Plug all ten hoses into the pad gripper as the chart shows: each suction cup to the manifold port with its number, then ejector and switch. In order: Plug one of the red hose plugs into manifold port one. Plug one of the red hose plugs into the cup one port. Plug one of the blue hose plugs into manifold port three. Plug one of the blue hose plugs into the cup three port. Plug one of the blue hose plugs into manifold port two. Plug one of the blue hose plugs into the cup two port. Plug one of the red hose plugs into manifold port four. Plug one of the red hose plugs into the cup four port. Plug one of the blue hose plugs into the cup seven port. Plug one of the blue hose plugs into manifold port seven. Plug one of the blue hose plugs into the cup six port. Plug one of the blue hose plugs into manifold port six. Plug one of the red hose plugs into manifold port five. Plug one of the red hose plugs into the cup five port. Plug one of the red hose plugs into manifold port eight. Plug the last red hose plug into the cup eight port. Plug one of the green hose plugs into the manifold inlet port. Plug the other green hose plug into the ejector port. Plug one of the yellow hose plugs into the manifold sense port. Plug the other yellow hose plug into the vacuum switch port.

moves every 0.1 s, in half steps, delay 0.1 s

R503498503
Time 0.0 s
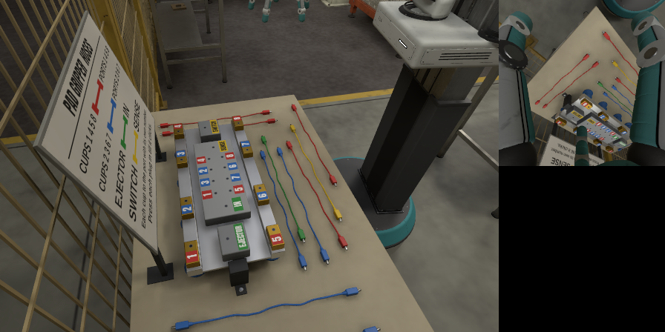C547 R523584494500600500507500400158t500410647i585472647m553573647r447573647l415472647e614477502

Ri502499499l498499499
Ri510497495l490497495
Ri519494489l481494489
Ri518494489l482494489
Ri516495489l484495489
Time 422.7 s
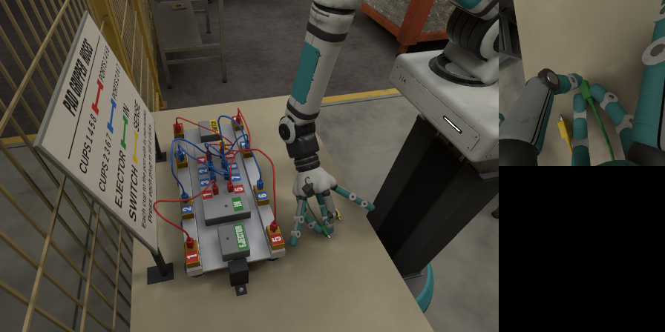C547 R547659350530570436470571564017t500486647i608465633m512512648r487512648l387463629e550516396

R502450501i502499498m491498497
R502466501m490498497r510498497
Rm490498496r511498496
Rm489498496
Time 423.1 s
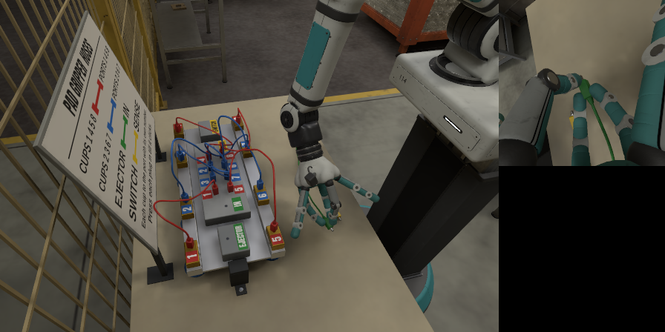C547 R548651350530571436470571564016t500486647i608465634m512512648r488512649l387463629e555509397

Ri504499496m488498495r512499495
hold
Rm487498495r513499495
R502490507502500501500i506498494r514499495
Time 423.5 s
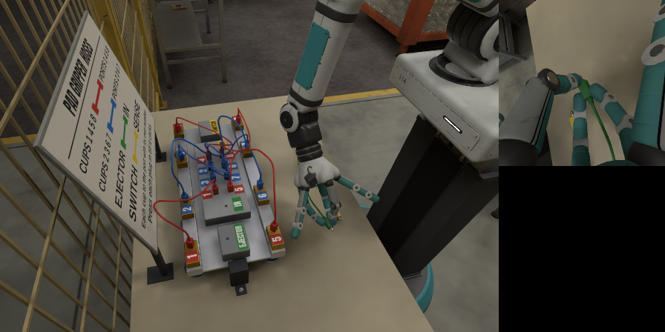C547 R547651350531570436470571564016t500486647i608465633m512512648r488512648l387463629e555509397

R504478511504500501500m486499494
R505464517512500504500r515499494
R507454523519502508500i504499496m485499494
R508446525525502510500r516498494
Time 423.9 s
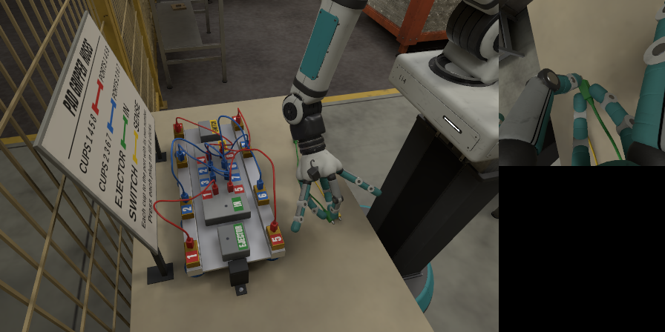C547 R548646352529575440469566568016t500486647i610464632m512512647r488512647l387463629e559504397

R508446525532504511500i504499496m484498494
R507448523534504512500m483498494r517498494
R507450523534504512500
R506452521532504511500m482498493r518498493
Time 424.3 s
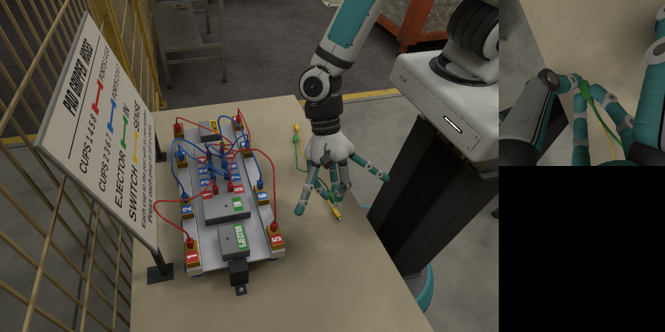C547 R549636358521589458466546582016t500486647i611464631m512512647r488512647l387463629e576490398

R505456519531502510500r519498493
R505460519528502510500m481497493
R508460519528504510500r520497492
R508460519526504509500m480497492
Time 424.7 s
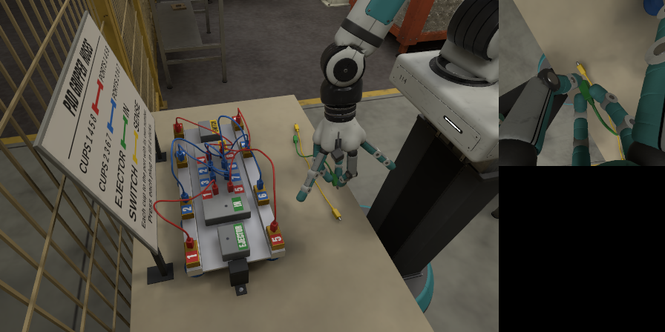C547 R550627362513597478466525591016t500486647i611464631m512513647r489513647l387463629e591481398

R506460518528504510500m479497492
R505458519530504511500r521497491
R506456521532504511500m478496491r521496491
R507454523532504511500r522496491
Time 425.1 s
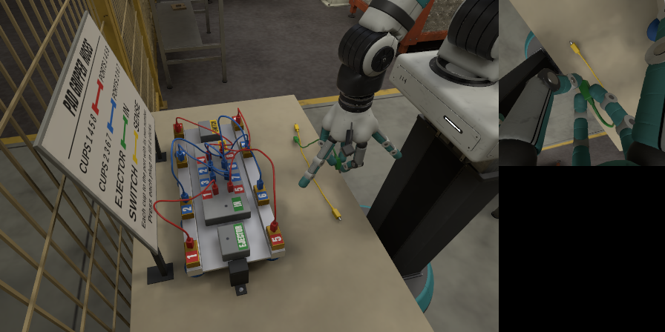C547 R551618366505600499467503594016t500486647i611464631m512513648r489513647l387463629e602477400

R507452523534504512500m477496490r522496490
R507450523537504512500r523496490
R507450523537504512500
R505450522536504513500m476496489r524496489
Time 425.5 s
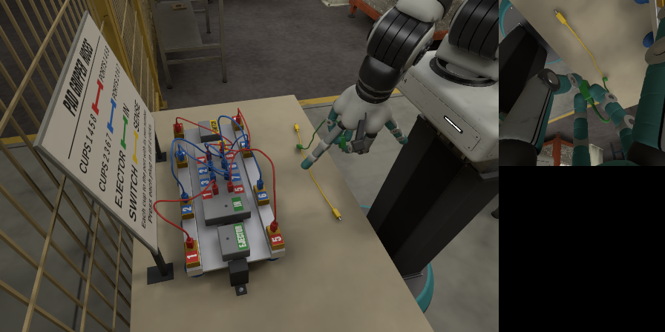C547 R552608372497597524471476592016t500486647i611464631m511512648r489512647l387463629e610475401

R505452525536506513500
R503456525536506513500m475496489r525495489
R495462525532504511500m475496488r525495488
R475478524526502509500m474496488
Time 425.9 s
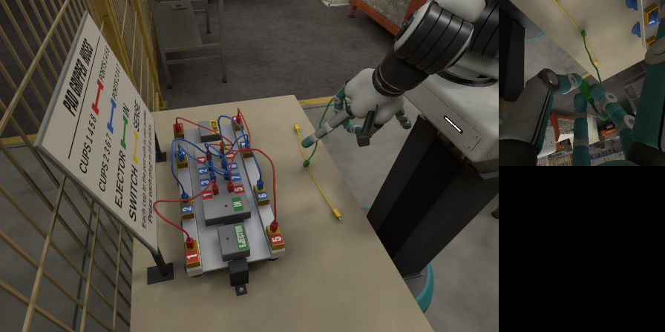C547 R552598377489587548478451584016t500486647i611464631m511512648r489512647l387463629e612475401

R455496520521502506500r526495488
R432518507512502504500
R417534494m473496487r527495487
R411542479
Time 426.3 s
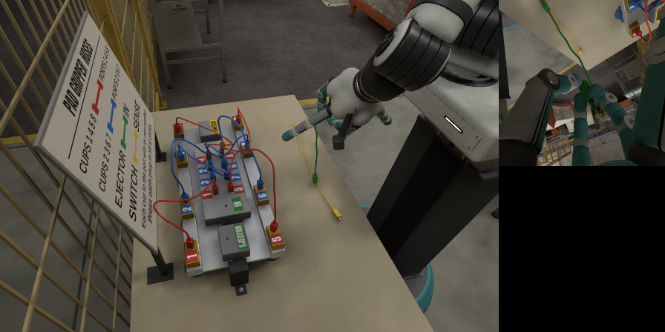C547 R541599380487580559481440578015t500486647i611464631m511512647r489512647l387463629e605477395

R410542465m472495487
R410536455m472495486r528495486
R410530453m471495486
R411522451r529495486
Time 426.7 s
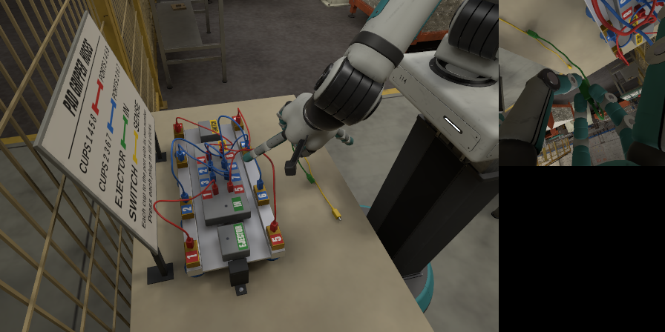C547 R522607372488580559481439577015t500486647i611464631m511512647r489512647l387463629e589486384

R409514450m471495485r529494485
R409508447m470495485
R410506443r530494485
R420512443m469495484r530494484
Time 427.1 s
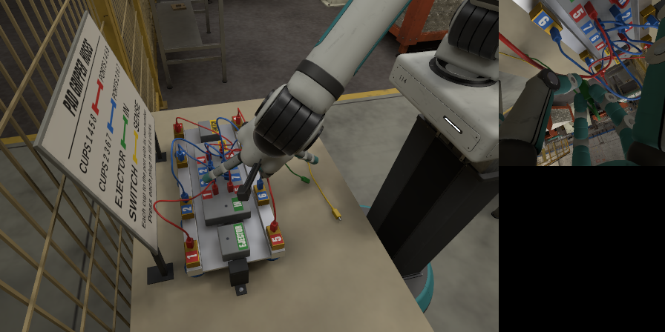C547 R502610361488580559481440577015t500486647i611464631m511512647r489512647l387463629e576498375

R435522447r531494484
R455536461
R473548476m468495483r531494483
R488558490r532494483
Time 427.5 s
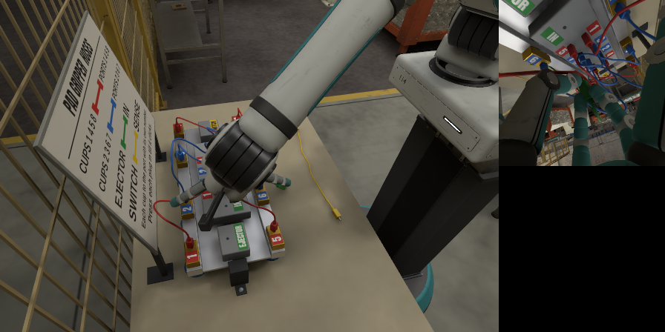C547 R489617351488580559481440577015t500486647i611464631m511512647r489512647l387463629e566512368

R498562499
R503560503m467495482r532494482
R502554501500500500500r533494482
R502540501
